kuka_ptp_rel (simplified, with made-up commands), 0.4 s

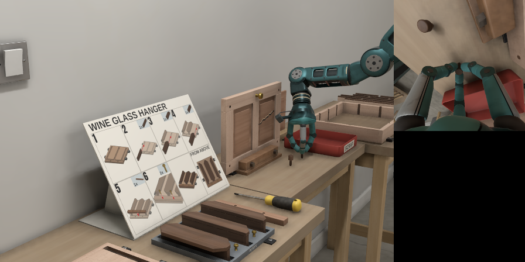R joints -68 28 53 35 -100 66, 177 399 35, 0 -4 -100, 100 5 0, 10, tips 0 -13 153, 11 6 152, -13 7 152. Torso joints 811. Base. Camera -1587 497 574, 95 14 -26, 15 -99 -1

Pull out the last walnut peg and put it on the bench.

PTP_REL {A1 0.00, A2 -0.07, A3 0.17, A4 0.01, A5 -0.07, A6 0.05}
GRIP(12.8)
SET_thumb({thumb_x 1.0, thumb_y -12.6, thumb_z 5.3})
SET_index({index_x 13.5, index_y 5.5, index_z 6.5})
SET_middle({middle_x -14.5, middle_y 9.5, middle_z 8.0})
